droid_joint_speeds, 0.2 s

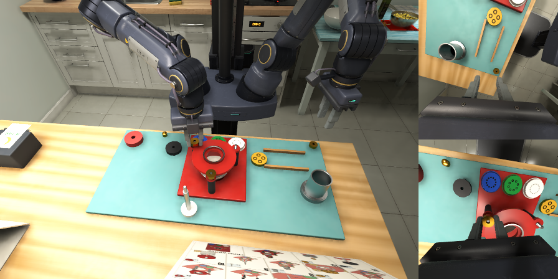R joints 5 42 44 95 -47 73 -137, 453 -55 981, 0 0 -100, -23 97 0, 25. L joints 27 6 22 104 -24 70 -74, 386 318 1043, 0 0 -100, -97 -24 0, 37. Torso joints 513. Base. Camera 912 59 1495, -67 -10 -73, -12 99 -3

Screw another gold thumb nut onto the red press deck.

[-0.20, -0.14, -0.33, 0.01, 0.22, -0.13, 2.05, 0.87, 0.00, -0.01, 0.00, -0.01, 0.00, 0.02, 0.00, 0.66, -0.005, 0.000, 0.000, 0.00]
